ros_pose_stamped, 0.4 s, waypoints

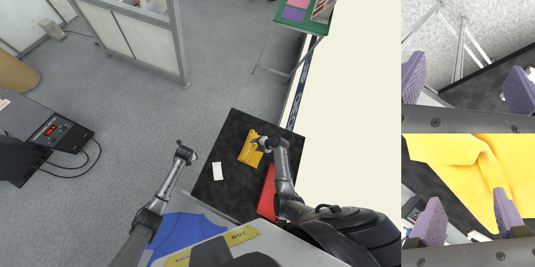R 340 -452 78, 33 31 -89, -86 -29 -42, 58. L 379 11 116, 0 0 -100, 0 -100 0, 94. Base. Camera 213 -18 954, 34 -11 -93, -31 -95 0
right_pose: {position: {x: 0.3397, y: -0.4524, z: 0.0780}, orientation: {x: -0.803, y: 0.549, z: -0.050, w: 0.226}}
right_gripper: {position: 0.0577}
left_pose: {position: {x: 0.3793, y: 0.0114, z: 0.1163}, orientation: {x: -1.000, y: 0.000, z: 0.000, w: 0.000}}
left_gripper: {position: 0.0940}
base: {forward: 0.0000, left: 0.0000, turn_left: 0.000}

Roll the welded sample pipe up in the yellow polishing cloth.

right_pose: {position: {x: 0.3678, y: -0.4260, z: 0.0752}, orientation: {x: -0.726, y: 0.669, z: -0.016, w: 0.158}}
left_pose: {position: {x: 0.3795, y: 0.0114, z: 0.1164}, orientation: {x: -1.000, y: 0.000, z: 0.000, w: 0.000}}
base: {forward: 0.0000, left: -0.0001, turn_left: 0.000}
